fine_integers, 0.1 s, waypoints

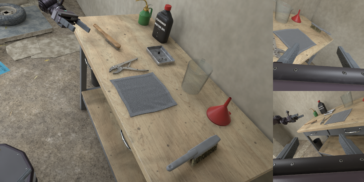R 467 -102 1051, 6 100 -7, 91 -8 -41, 98. L 321 496 1082, 95 -29 -14, -21 -89 40, 92. Camera 770 -290 1600, -13 72 -68, 93 33 17
46697,-10248,105100,-14746,-8874,-9090,9764,32139,49603,108155,20791,1259,16913,9188

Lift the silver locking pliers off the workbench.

46384,-6970,105388,-14211,-9638,-9123,4324,35947,50971,107017,23512,3160,14061,3748
